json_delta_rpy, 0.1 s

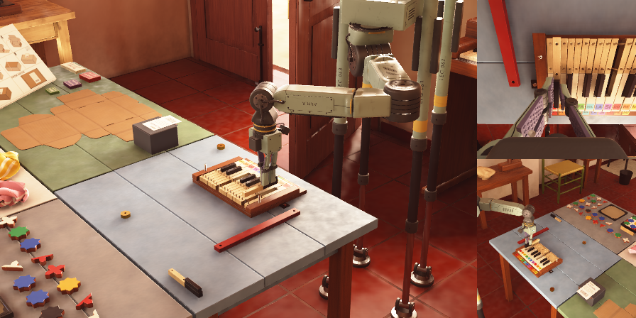R 641 -135 79, 0 0 -100, -35 -94 0, 10. Base. Camera 2130 717 999, -76 -48 -45, -52 85 -3

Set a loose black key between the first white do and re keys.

{"arm": {"position": {"x": 0.2, "y": -0.4, "z": -1.7}, "rotation": {"roll": 0.0, "pitch": 0.0, "yaw": 0.2}, "grip": 0.00}}
